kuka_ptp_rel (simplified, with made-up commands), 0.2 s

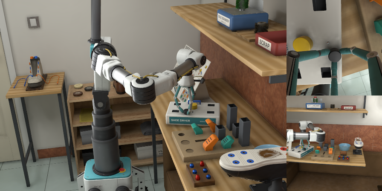R joints 81 65 -69 111 -94 99 1, 467 -270 80, 0 0 -100, -73 -69 0, 25, tips 0 -18 198, 17 10 199, -16 10 199. Torso joints 274. Base. Camera 203 -1986 888, 2 92 -38, 100 -5 -5

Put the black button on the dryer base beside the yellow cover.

PTP_REL {A1 0.94, A2 -0.32, A3 0.57, A4 -0.38, A5 0.81, A6 1.23, A7 0.99}
GRIP(10.2)
